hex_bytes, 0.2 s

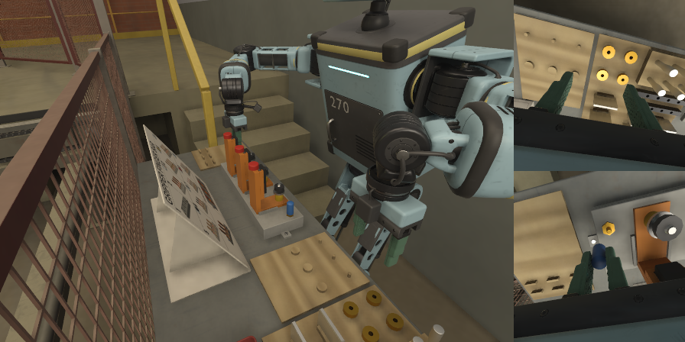R -92 448 933, 0 100 0, 40 0 -92, 18. L 200 384 358, 1 100 1, 40 0 -92, 70. Base. Camera 546, -2 52 85, 100 4 0

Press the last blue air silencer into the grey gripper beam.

8858B880C800800800FF78008008008008008005D9800800800
